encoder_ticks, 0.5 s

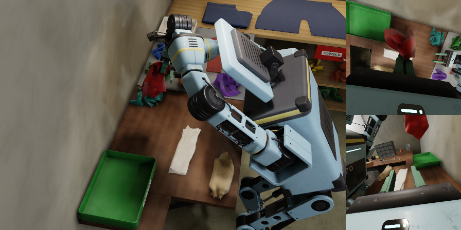R joints 102 60 -78 87 -7 71 -97, 519 -210 193, -12 99 0, 99 12 1, 42. L joints 158 8 -84 65 -74 107 60, 532 31 423, 26 0 -97, 0 -100 0, 4. Torso joints 353. Base. Camera 260 1348 1387, 13 -74 -67, -98 -20 3
3205,2731,1156,3036,1967,2852,950,42,3842,2141,1091,2787,1207,3264,2732,4,353,0,0,2048

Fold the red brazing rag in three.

3205,2731,1156,3037,1967,2852,949,42,3841,2141,1091,2787,1207,3264,2733,1,353,0,0,2048
